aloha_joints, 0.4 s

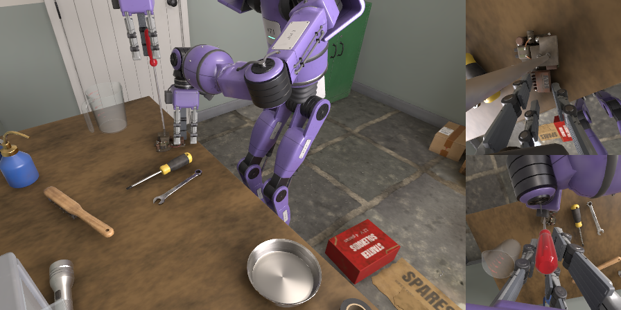R joints 116 49 -74 94 -74 95 -83, 536 4 313, -2 1 -100, 44 90 0, 18. L joints 79 45 -74 116 -122 94 -112, 470 52 27, 18 15 -97, -31 -93 -21, 30. Torso joints 500. Camera 844 865 612, -46 -65 -60, -82 57 0
[1.376, 0.783, -1.286, 2.018, -2.133, 1.647, -1.954, 0.24, 2.029, 0.856, -1.290, 1.635, -1.288, 1.651, -1.443, 0.14, 0.500]

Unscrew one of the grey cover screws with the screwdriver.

[1.377, 0.781, -1.287, 2.017, -2.134, 1.650, -1.954, 0.19, 1.996, 0.813, -1.232, 1.613, -1.329, 1.702, -2.218, 0.00, 0.500]
